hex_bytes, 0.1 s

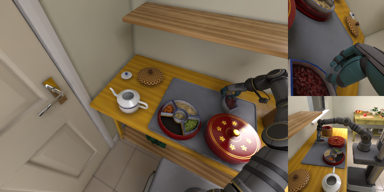R 452 552 438, 6 99 13, -90 0 43, 16, tips 12 25 104, 18 53 105, 3 53 105. Base. Camera 1439, 0 78 62, 100 0 0

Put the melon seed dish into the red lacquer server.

80B800828800800800CB9800800800800800800800800800800800800
